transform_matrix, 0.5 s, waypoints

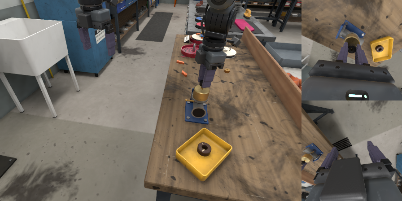R 461 49 249, 0 0 -100, 0 -100 0, 94. L 346 404 153, 0 0 -100, 80 60 0, 26. Base. Camera 898 453 483, -70 -33 -63, -43 90 1
right matrix: 1.000 0.000 0.000 0.461 0.000 -1.000 0.001 0.049 0.000 -0.001 -1.000 0.249; gripper: 0.094
left matrix: -0.595 0.803 -0.001 0.346 0.803 0.595 0.002 0.404 0.002 0.001 -1.000 0.153; gripper: 0.026
base: 0.000 0.000 0.000

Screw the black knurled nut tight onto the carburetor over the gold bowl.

right matrix: 1.000 0.000 0.000 0.461 0.000 -1.000 0.000 0.048 0.000 0.000 -1.000 0.249
left matrix: -0.595 0.804 -0.003 0.346 0.804 0.595 0.006 0.404 0.006 0.001 -1.000 0.140; gripper: 0.000
